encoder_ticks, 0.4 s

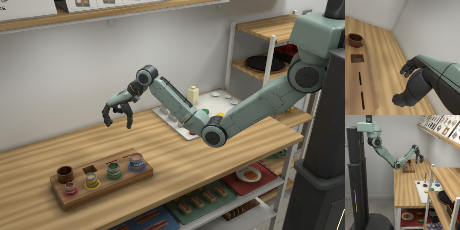R joints -43 37 91 5 -90 -6, 558 497 149, 0 1 -100, 64 77 1, 68, tips 19 12 149, 31 100 150, 8 100 150, -13 49 80. Torso joints 638. Base. Camera -670 796 928, 79 -35 -51, -40 -92 2
1558,2466,3083,2100,1019,1984,68,19,12,149,31,100,150,8,100,150,-13,49,80,638,0,0,2048

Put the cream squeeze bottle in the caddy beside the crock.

1663,2445,3136,2129,981,1947,68,19,12,149,31,100,150,8,99,150,-13,49,80,638,0,0,2048
